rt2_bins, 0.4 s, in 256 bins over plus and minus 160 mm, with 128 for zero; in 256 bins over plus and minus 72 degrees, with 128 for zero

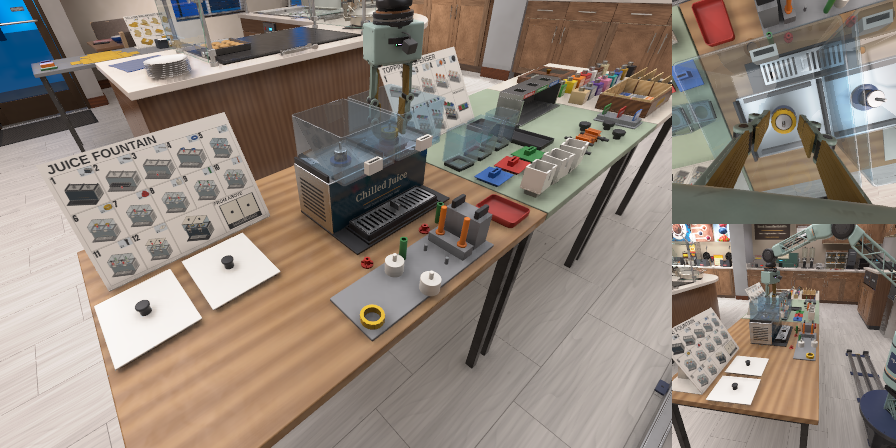R 805 -570 207, 0 0 -100, 74 67 0, 57. Base. Camera 518 269 558, 39 -69 -61, -89 -45 -6

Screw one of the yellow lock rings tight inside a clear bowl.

0 128 128 128 128 128 128 203 128 128 128
